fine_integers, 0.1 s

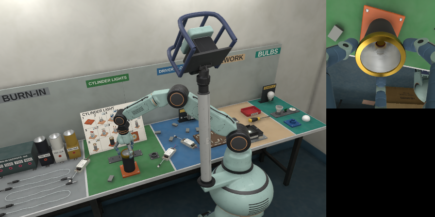R 292 542 148, 1 0 -100, -26 -97 0, 76, tips 0 -46 147, 40 23 147, -39 23 147. Base. Camera -864 642 1082, 83 -25 -49, -31 -95 -5
29165,54198,14777,31144,-4107,96,7551,0,-4582,14680,3969,2315,14671,-3910,2328,14663,0,0,0

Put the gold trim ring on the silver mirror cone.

29165,54188,14766,31150,-4068,109,8442,0,-5134,14680,4418,2616,14672,-4413,2576,14663,-1,10,1
